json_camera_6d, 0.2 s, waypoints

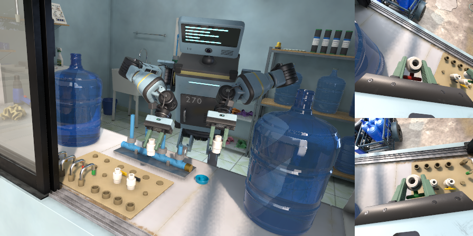R -101 110 969, -30 87 -39, -93 -18 31, 37. L 148 95 928, -22 88 -41, -97 -17 17, 37. Base. Camera 608, 10 -95 -29
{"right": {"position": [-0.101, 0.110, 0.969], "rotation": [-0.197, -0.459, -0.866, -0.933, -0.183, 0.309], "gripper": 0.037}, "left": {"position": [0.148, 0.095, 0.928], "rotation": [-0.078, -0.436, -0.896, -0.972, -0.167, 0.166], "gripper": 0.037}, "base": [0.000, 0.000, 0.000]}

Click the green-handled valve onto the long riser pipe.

{"right": {"position": [-0.093, 0.063, 0.963], "rotation": [-0.147, -0.451, -0.880, -0.955, -0.166, 0.245], "gripper": 0.000}, "left": {"position": [0.148, 0.096, 0.929], "rotation": [-0.078, -0.436, -0.896, -0.972, -0.167, 0.166], "gripper": 0.027}, "base": [0.000, 0.000, 0.000]}
